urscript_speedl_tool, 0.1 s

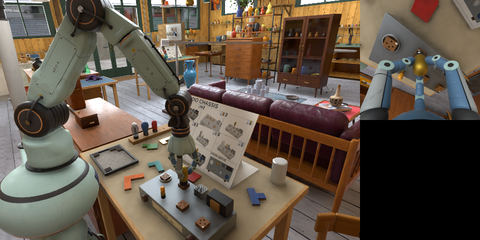R -12 453 623, 0 100 0, 75 0 -66, 24, tips 0 -20 145, 18 10 146, -17 9 145. Base. Camera 565, -2 38 92, 100 5 0

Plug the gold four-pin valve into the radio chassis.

speedl(in_tool([0.003, 0.003, -0.060, 0.00, 0.00, 0.00]), a=5)
rq_move(238)
set_thumb([0.000, 0.000, 0.000])
set_index([0.000, 0.000, 0.000])
set_middle([0.000, 0.000, 0.000])
set_base([0.000, 0.000, 0.00])
